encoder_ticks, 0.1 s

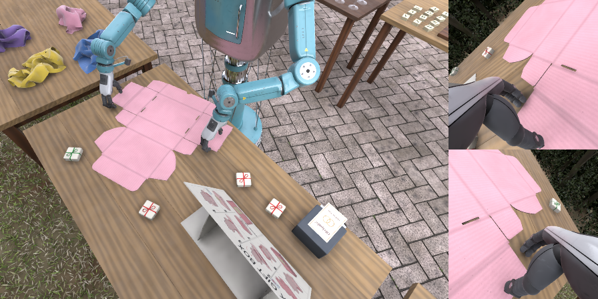R joints 51 21 -45 52 47 -59 -6, 583 -237 805, -23 -9 -97, 90 36 -24, 62, tips 15 9 125, 21 85 126, 4 85 125. L joints 39 40 -55 90 35 -66 41, 482 243 808, -25 1 -97, -97 3 25, 67, tips 15 -3 125, 21 -86 126, 4 -86 125. Torso joints 365. Base. Camera 959 629 1669, -45 -31 -83, -62 78 4
2628,2293,1535,2635,2579,1377,1982,62,15,9,125,21,85,126,4,85,125,2491,2501,1428,3076,2450,1292,2515,67,15,-3,125,21,-86,126,4,-86,125,365,0,0,2048

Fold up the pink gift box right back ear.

2626,2290,1535,2628,2579,1384,1978,62,15,8,125,21,85,126,4,86,125,2489,2497,1426,3067,2445,1300,2514,60,15,-6,125,22,-86,126,4,-86,126,366,0,0,2048
